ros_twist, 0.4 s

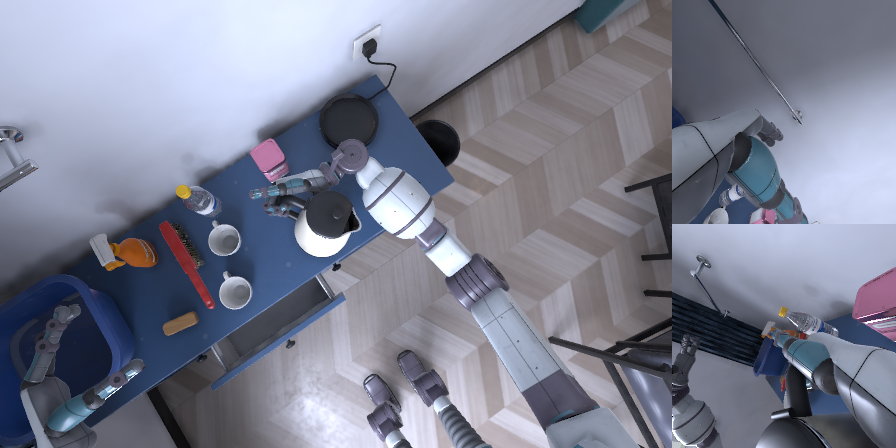R 783 6 980, -62 78 4, 76 61 -23, 0, tips 84 117 99, 32 57 96, 6 59 87. L 725 320 1279, 38 -92 -6, -92 -39 3, 119, tips 21 13 152, 30 -130 154, 6 -130 154. Camera 601 -46 1855, 12 -8 -99, -56 -83 0

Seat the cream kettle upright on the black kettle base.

right_twist: {linear: {x: -0.001, y: 0.002, z: 0.067}, angular: {x: -0.01, y: 0.02, z: 0.00}}
right_gripper: {position: 0.000}
right_thumb: {thumb_x: -0.007, thumb_y: 0.004, thumb_z: -0.002}
right_index: {index_x: -0.001, index_y: -0.004, index_z: -0.010}
right_middle: {middle_x: 0.001, middle_y: -0.003, middle_z: -0.003}
left_twist: {linear: {x: 0.000, y: 0.000, z: 0.000}, angular: {x: 0.00, y: 0.00, z: 0.00}}
left_gripper: {position: 0.119}
left_thumb: {thumb_x: 0.000, thumb_y: 0.000, thumb_z: 0.000}
left_index: {index_x: 0.000, index_y: 0.000, index_z: 0.000}
left_middle: {middle_x: 0.000, middle_y: 0.000, middle_z: 0.000}
